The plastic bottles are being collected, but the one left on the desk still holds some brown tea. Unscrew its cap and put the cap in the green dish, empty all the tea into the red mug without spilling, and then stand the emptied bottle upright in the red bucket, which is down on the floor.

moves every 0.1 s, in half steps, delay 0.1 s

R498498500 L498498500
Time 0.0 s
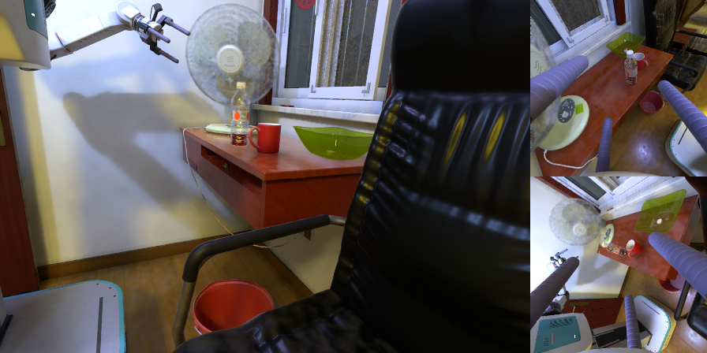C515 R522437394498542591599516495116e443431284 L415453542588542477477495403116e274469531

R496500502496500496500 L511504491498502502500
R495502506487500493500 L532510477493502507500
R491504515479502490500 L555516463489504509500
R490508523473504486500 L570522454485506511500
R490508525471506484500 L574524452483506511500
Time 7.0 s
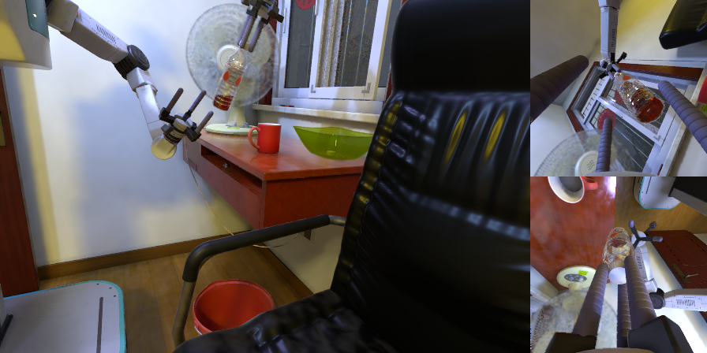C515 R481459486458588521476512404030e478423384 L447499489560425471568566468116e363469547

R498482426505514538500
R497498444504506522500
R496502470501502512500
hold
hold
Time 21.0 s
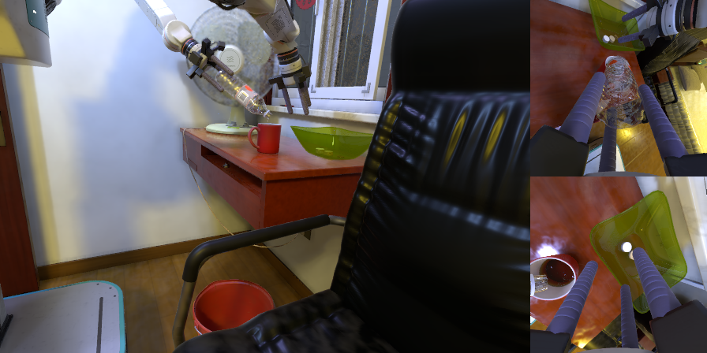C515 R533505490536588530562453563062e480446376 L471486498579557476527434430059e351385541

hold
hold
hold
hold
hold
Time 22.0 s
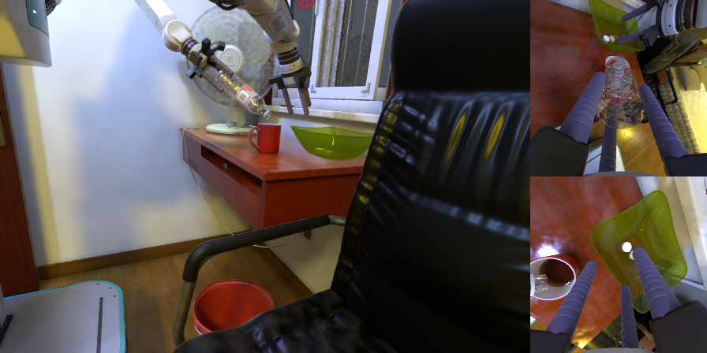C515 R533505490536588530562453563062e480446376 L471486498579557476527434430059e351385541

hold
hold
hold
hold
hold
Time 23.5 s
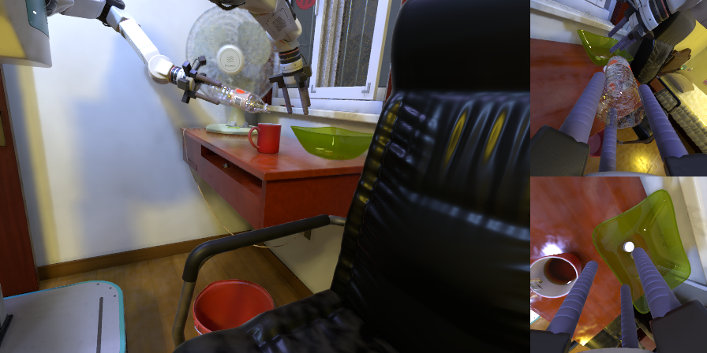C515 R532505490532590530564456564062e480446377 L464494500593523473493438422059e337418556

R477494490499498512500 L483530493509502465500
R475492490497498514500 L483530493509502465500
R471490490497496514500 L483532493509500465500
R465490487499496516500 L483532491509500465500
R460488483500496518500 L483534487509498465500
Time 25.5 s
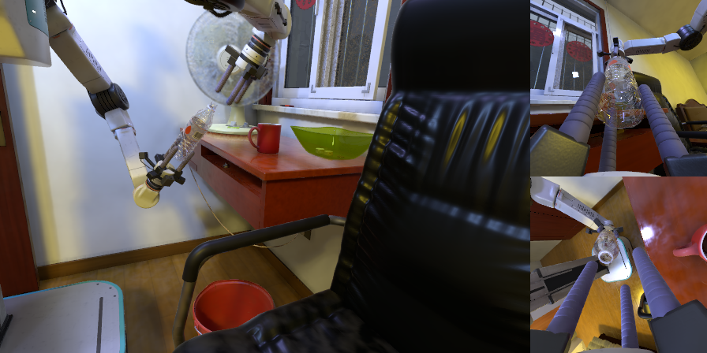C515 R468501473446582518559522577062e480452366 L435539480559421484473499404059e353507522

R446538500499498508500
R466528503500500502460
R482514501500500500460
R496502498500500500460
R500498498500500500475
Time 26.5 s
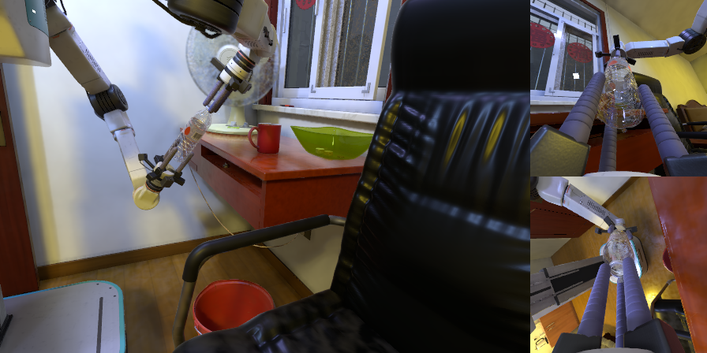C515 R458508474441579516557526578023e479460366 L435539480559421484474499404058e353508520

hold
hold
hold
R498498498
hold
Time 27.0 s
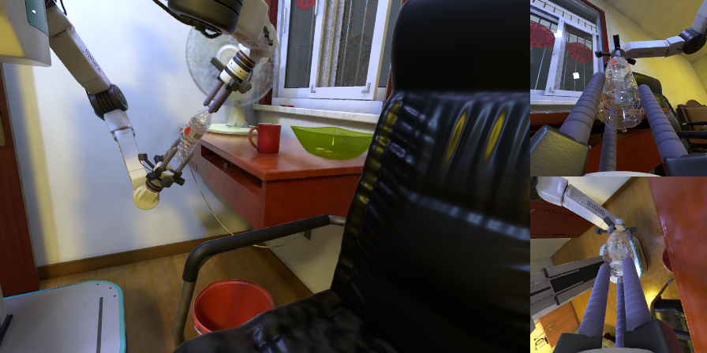C515 R458508474441580516557526578023e479460366 L435539480559421484474499404058e353508520

hold
hold
hold
hold
hold
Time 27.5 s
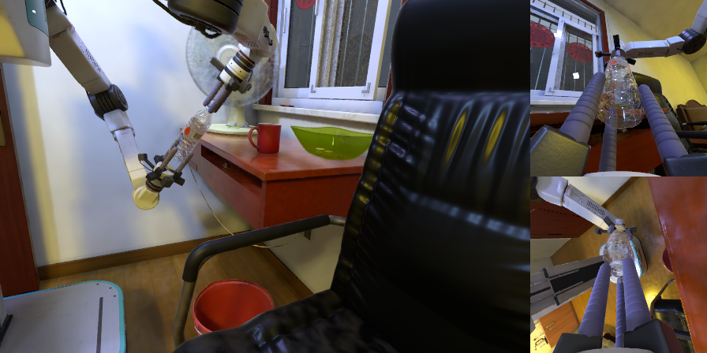C515 R458508474442580516557526578023e479460366 L435539480559421484474499404058e353508520

hold
hold
hold
hold
hold
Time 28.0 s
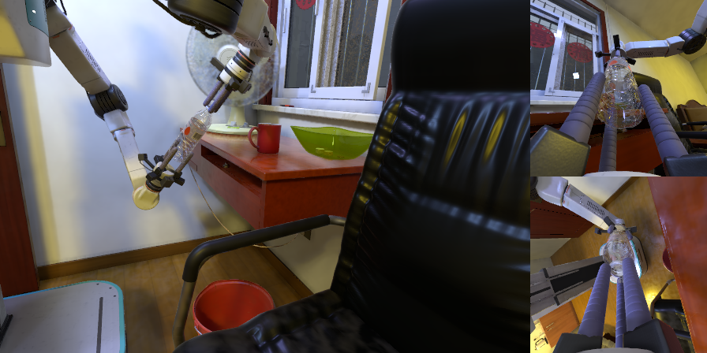C515 R458508474442580516557526578023e479460366 L435539480559421484474499404058e353508520

hold
hold
hold
hold
hold
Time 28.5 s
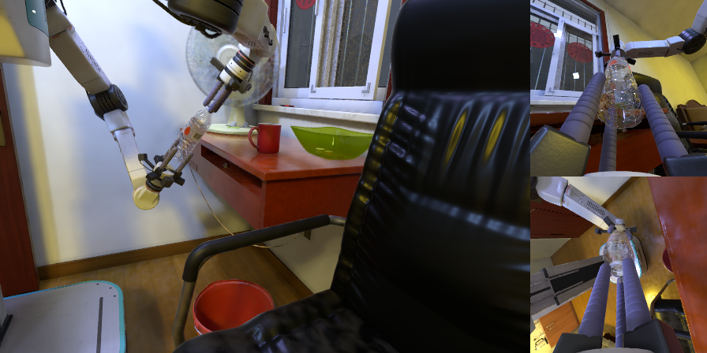C515 R458508474442580516557526578023e479460366 L435539480559421484474499404058e353508520

hold
hold
hold
hold
hold
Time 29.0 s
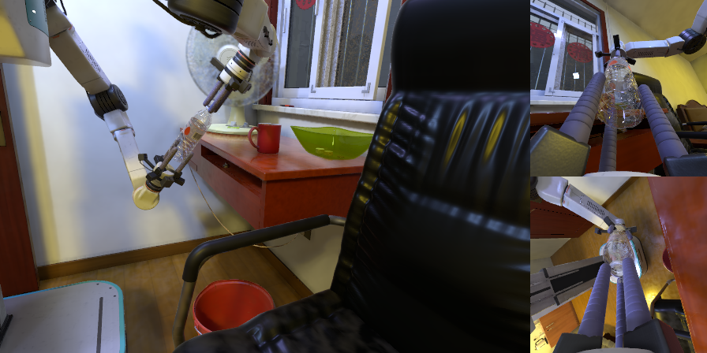C515 R458508474442580516557526578023e479460366 L435539480559421484474499404058e353508520

hold
hold
hold
hold
hold
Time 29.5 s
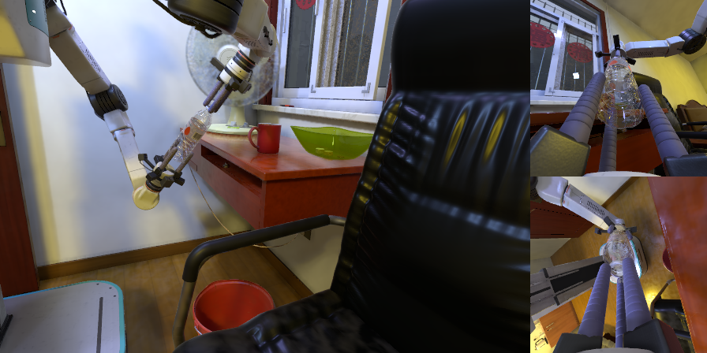C515 R458508474442580516557526578023e479460366 L435539480559421484474499404058e353508520

hold
hold
hold
hold
hold
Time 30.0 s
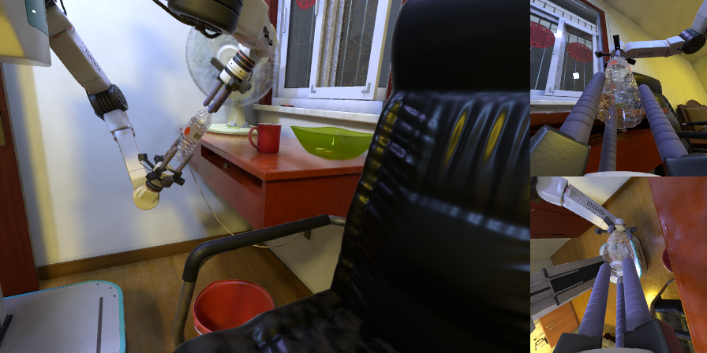C515 R458508474442580516557526578023e479460366 L435539480559421484474499404058e353508520

hold
hold
hold
hold
hold
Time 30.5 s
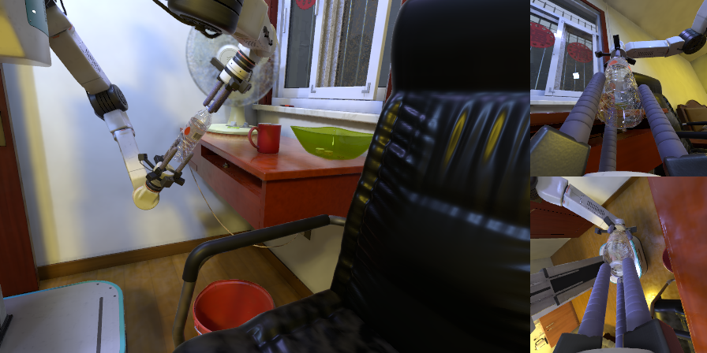C515 R458508474442580516557526578023e479460366 L435539480559421484474499404058e353508520

hold
hold
hold
hold
hold
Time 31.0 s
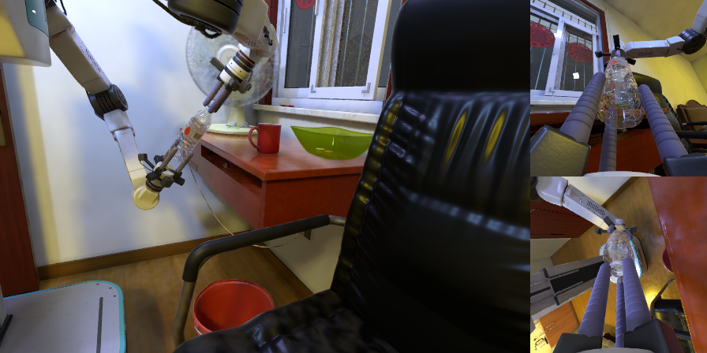C515 R458508474442580516557526578023e479460366 L435539480559421484474499404058e353508520

hold
hold
hold
hold
hold
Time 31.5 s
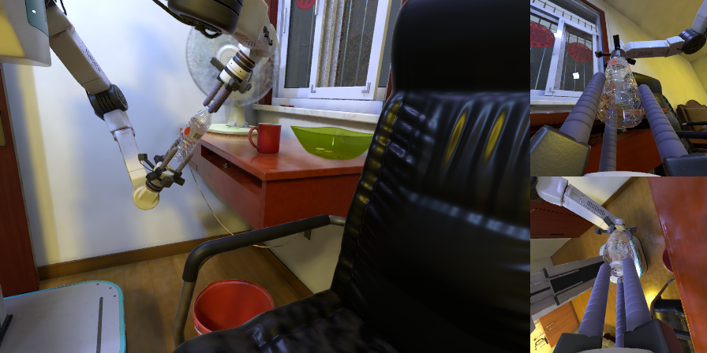C515 R458508474442580516557526578023e479460366 L435539480559421484474499404058e353508520

hold
hold
hold
hold
hold
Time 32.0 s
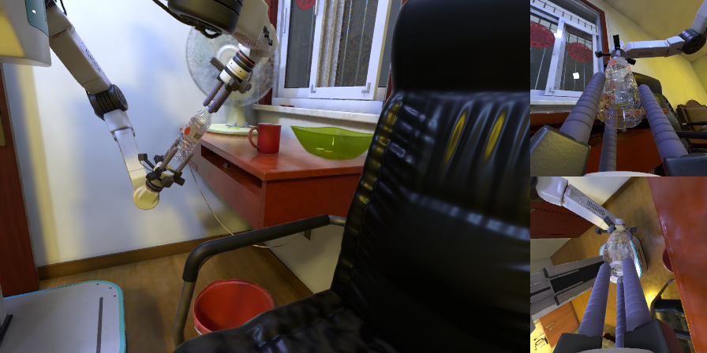C515 R458508474442580516557526578023e479460366 L435539480559421484474499404058e353508520

hold
hold
hold
hold
hold
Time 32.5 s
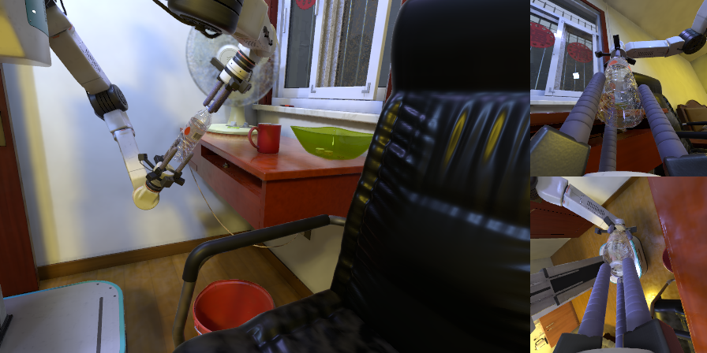C515 R458508474442580516557526578023e479460366 L435539480559421484474499404058e353508520

hold
hold
hold
hold
hold
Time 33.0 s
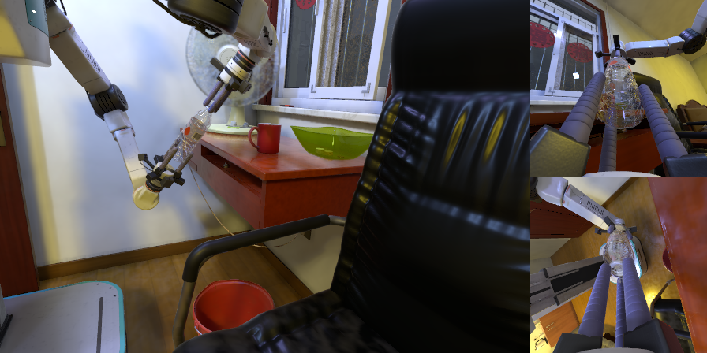C515 R458508474442580516557526578023e479460366 L435539480559421484474499404058e353508520

hold
hold
hold
hold
hold
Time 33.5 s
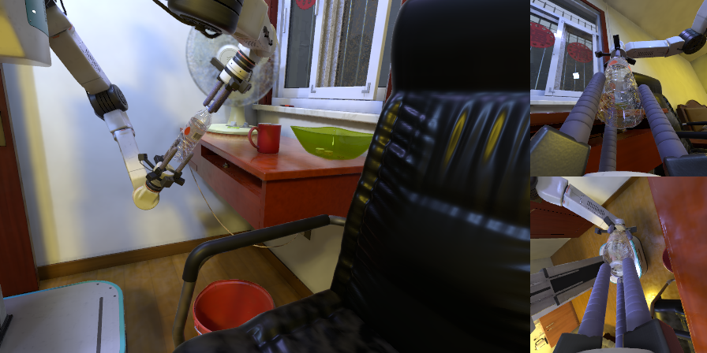C515 R458508474442580516557526578023e479460366 L435539480559421484474499404058e353508520

hold
hold
hold
hold
hold
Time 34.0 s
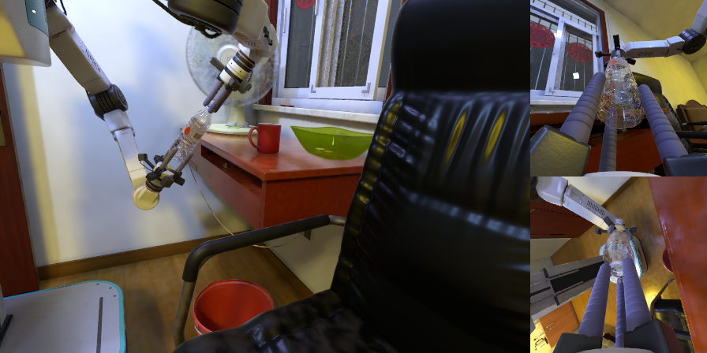C515 R458508474442580516557526578023e479460366 L435539480559421484474499404058e353508520

hold
hold
hold
hold
hold
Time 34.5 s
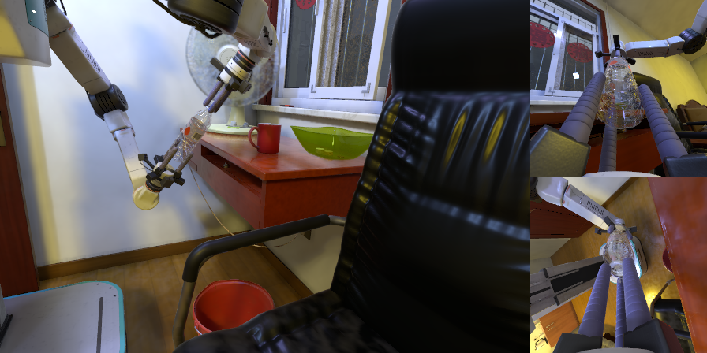C515 R458508474442580516557526578022e479460366 L435539480559421484474499404058e353508520

hold
hold
hold
hold
hold
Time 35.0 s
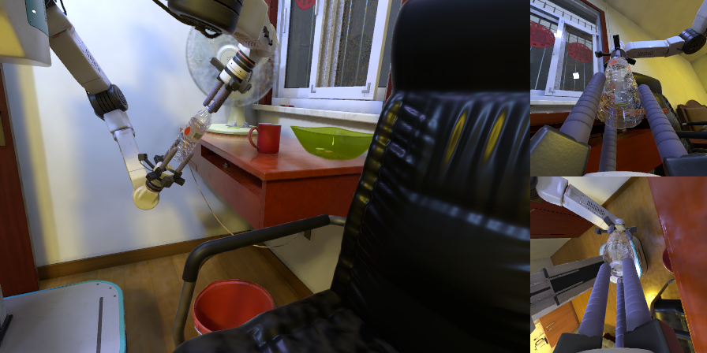C515 R458508474442580516557526578022e479460366 L435539480559421484474499404058e353508520

hold
hold
hold
hold
hold
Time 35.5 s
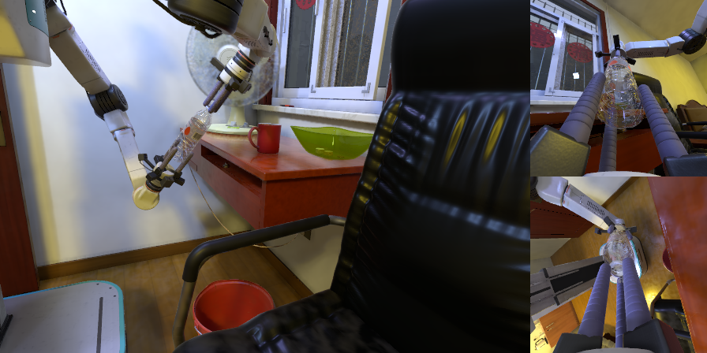C515 R458508474442580516557526578022e479460366 L435539480559421484474499404058e353508520

hold
hold
hold
hold
hold
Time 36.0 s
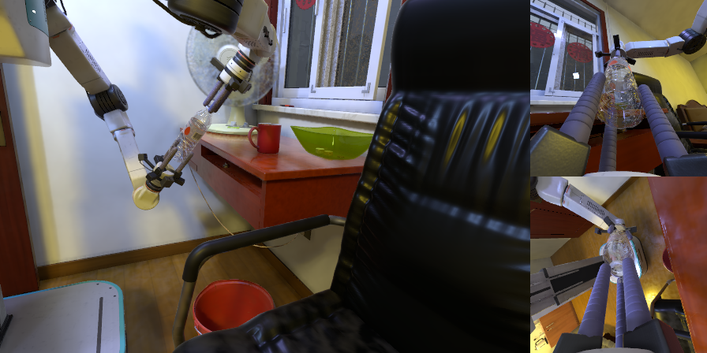C515 R458508474442580516557526578022e479460366 L435539480559421484474499404058e353508520

hold
hold
hold
hold
hold
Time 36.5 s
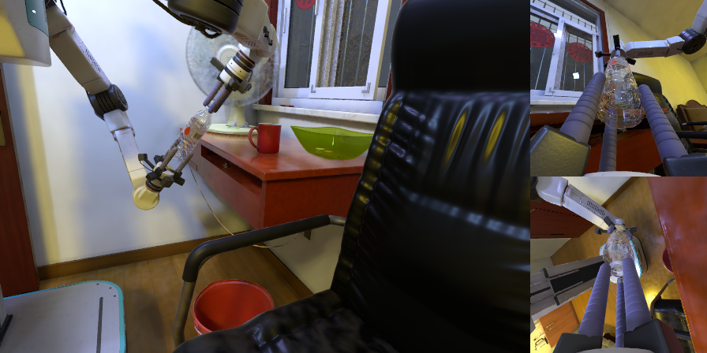C515 R458508474442580516557526578022e479460366 L435539480559421484474499404058e353508520

hold
hold
hold
hold
hold
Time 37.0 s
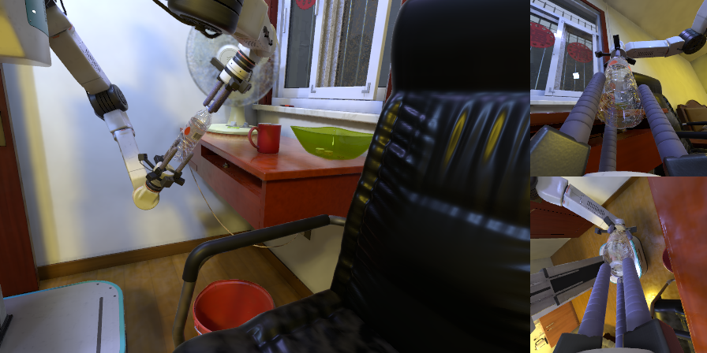C515 R458508474442580516557526578022e479460366 L435539480559421484474499404058e353508520

hold
hold
hold
hold
hold
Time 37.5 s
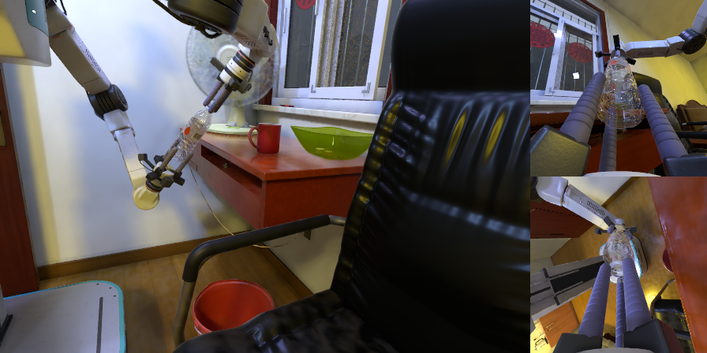C515 R458508474442580516557526578022e479460366 L435539480559421484474499404058e353508520

hold
hold
L498498498502500498540
L498498498500500500540
L498498498500500500540
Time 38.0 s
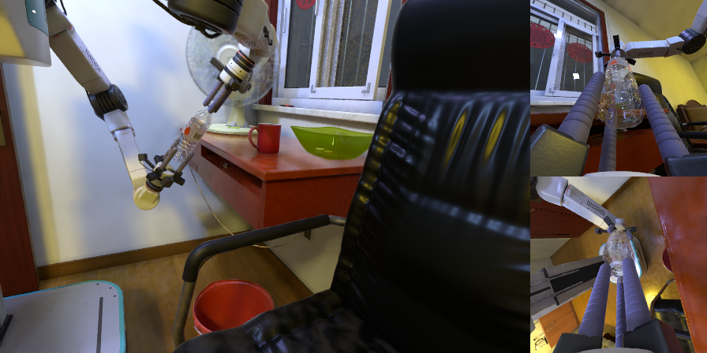C515 R458508474442580516557526578023e479460366 L435539480559421484474500404070e353508520

L498498500500500500528
hold
hold
hold
L490510501
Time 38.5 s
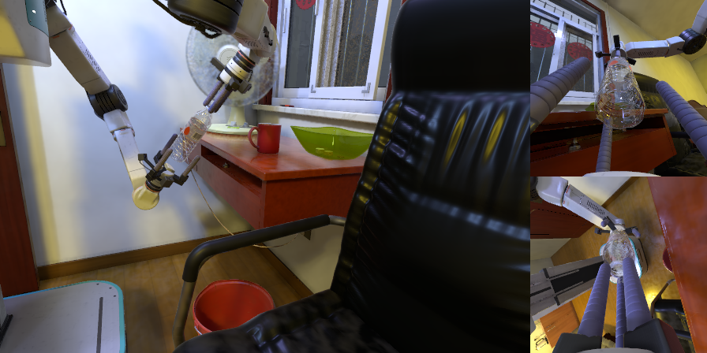C515 R458508474441580516557526578023e479460366 L435539480559421484474499404111e352508520

L476530504
R495508492 L455548514e477528470
R489526487502498500500 L438560525e465534463
R484558477501498488500 L440548527
R481594467498496470500 L456524524
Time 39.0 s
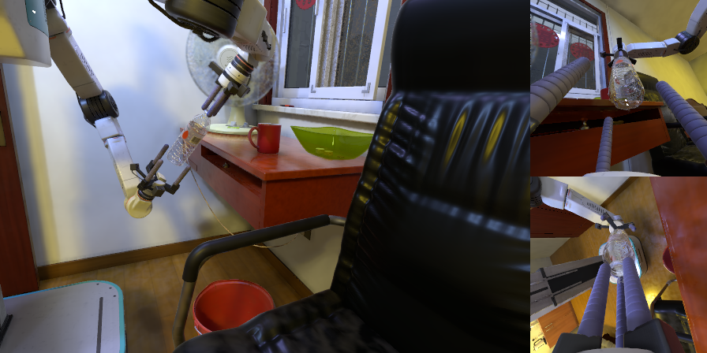C515 R456513472442580516557525579023e478461365 L424551484559421484473499404111e347513514

R485610463496496456500 L472504522
R491610465494496448500e495516486 L479496518
R499602466491496445500e496512500 L485492515
R501598466489496445500e497508514 L487490513
R503598468489496443500 L487488513
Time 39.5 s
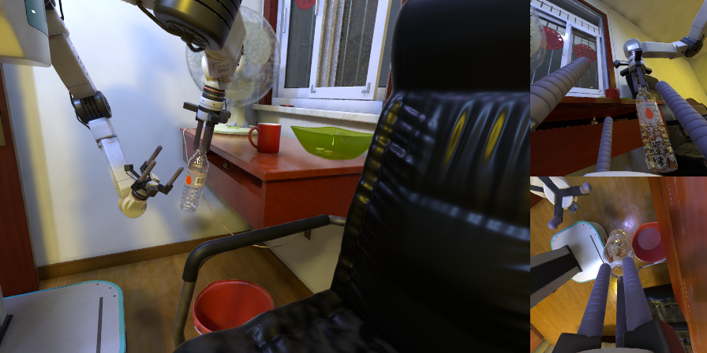C515 R454543462483598509560503580023e477466360 L417552490559421484474499404111e340514515

R503598468489496443500 L487488513
R505602467490494447500 L489488513
R505608467490494451500e481536556 L489486513
R504606472493494462500e474548544 L491486511
R500598476494494480500e472550526 L493488509
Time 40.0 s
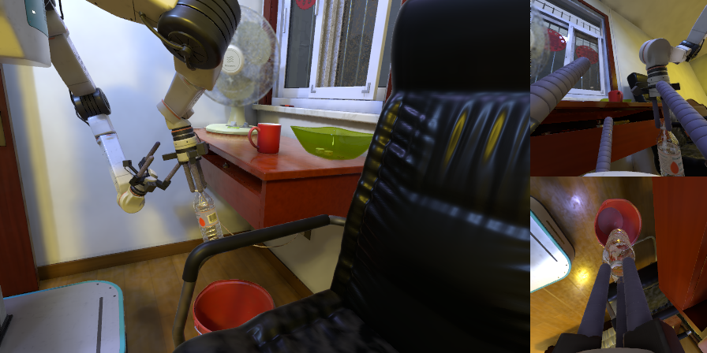C515 R455573454530595500552484584023e474471371 L414549494559421485474499404111e337511520

R501580484 L496490502
R499558490500498498500
R500532496
hold
R500500498
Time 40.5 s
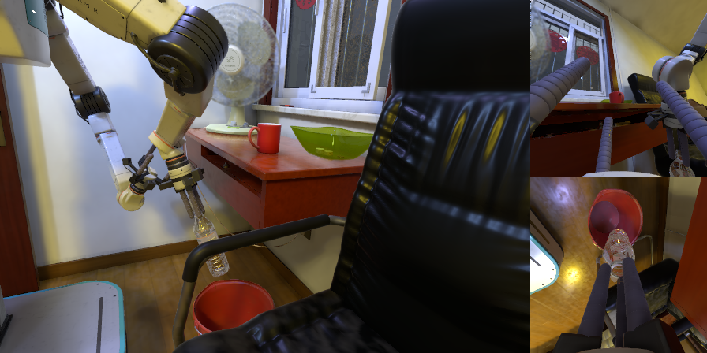C515 R455589451536593499549482586023e469481375 L413548494559421485474499404111e336510521

R500498498
hold
hold
hold
R500498500
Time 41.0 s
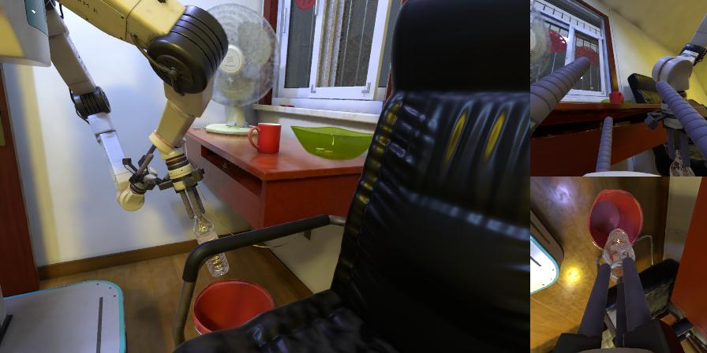C515 R455589451536593499549482585023e469481375 L413548494559421485474499404111e336510521

hold
hold
hold
hold
hold
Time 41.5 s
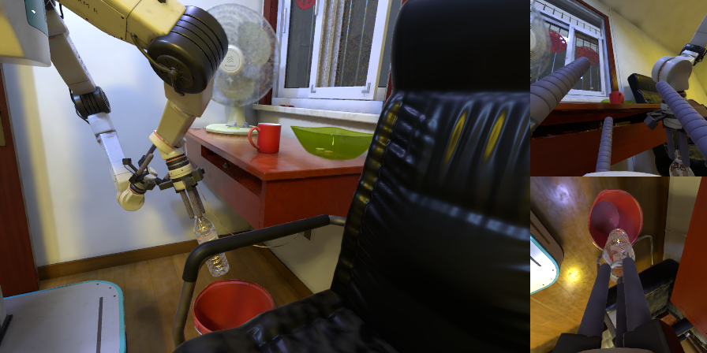C515 R455589451536593499549482585023e469481375 L413548494559421484474499404111e336510521

hold
hold
hold
R500502498 L500502498
R500510498e500516498 L500510498e504514500
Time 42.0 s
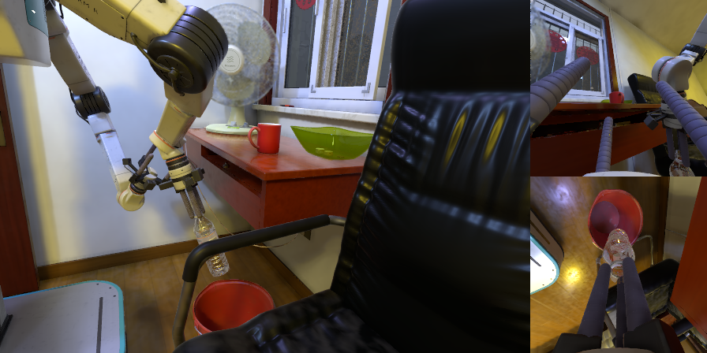C515 R455589451536593499549482585023e469481375 L413548494559421484474499404111e336510521

R500522500e500530498 L498522498e502526504
R500534498e500538500 L498534498e502538502
R500544498e498542502 L500544500e501546492
R498550498e496546502 L500548498e503550486
R498544500e496544502 L500542498e503546492
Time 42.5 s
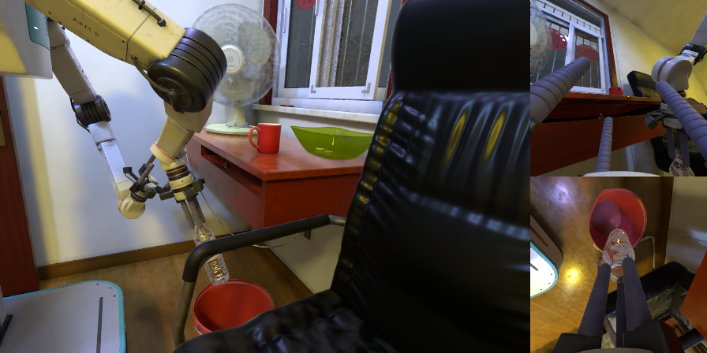C515 R456599451536593498549483585023e469489375 L413557495559421484474499404111e336518520

R500538500e500540500 L500538498e502542496
R500534498e502538498 L498534498e502538500
R500534498e500538500 L498536498e502538500
R498534498e500538500 L500534498e502538500
R498536498e500538500 L500536498e502540498
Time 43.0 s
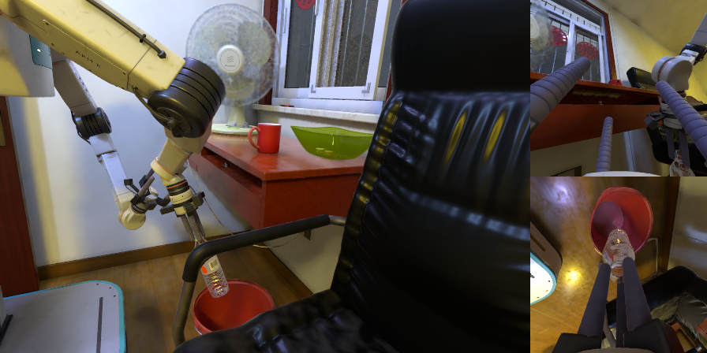C515 R456610451536593499549482585023e468500375 L413569495559421484474499404111e336529519

R500534498e500538500 L500534498e502538500
R500534500e500538500 L500536498e502538500
R500536500e500538500 L500536498e502540500
R500538500e500540502 L498536498e500540500
R500536498e500540500 L498536498e500540500
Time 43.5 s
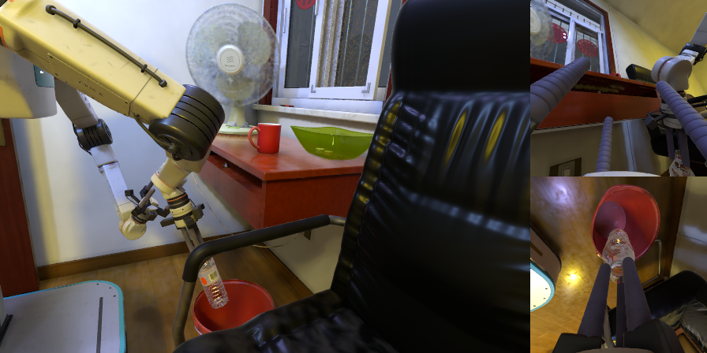C515 R456621451536593499549482585023e468511375 L413579494559421484474499404111e337540519

R498536498e500540500 L500536498e502540500
R500536498e500538500 L500536498e502540500
R500530500e502536500 L500528500e501534508
R500518500e504526498 L500518500e501522512
hold
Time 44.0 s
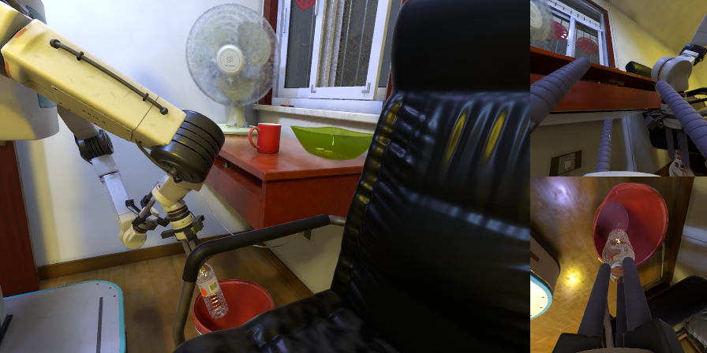C515 R456631451536593499549482585023e469521375 L413589494559421485474499404111e336550520

R500498498
hold
hold
hold
hold
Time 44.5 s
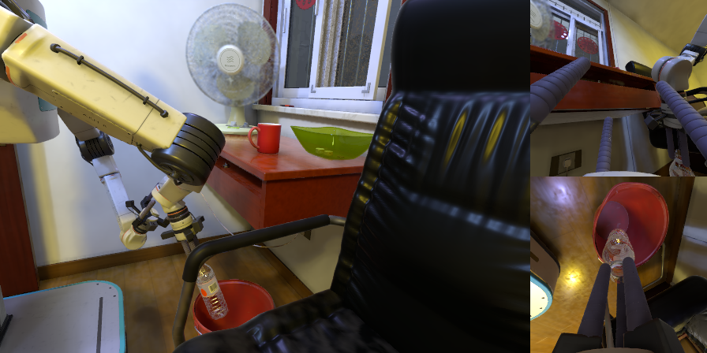C515 R456631451536593499549482585023e469522375 L413589495559421485474499404111e336551521

hold
R516516499496490500500
R532540497492478501500
R536574497486464501500
R530602496484454501500e472538522
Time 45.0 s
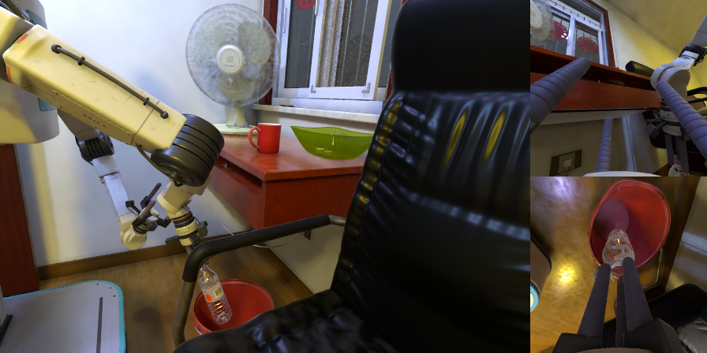C515 R460637451536593498538487591023e468523376 L413589494559421485474499404111e336551521

R518612497484450505500e464548521
R510610497485452511500e458550522
R516586499491462517500
R528556498496472524500
R536538497498478528500
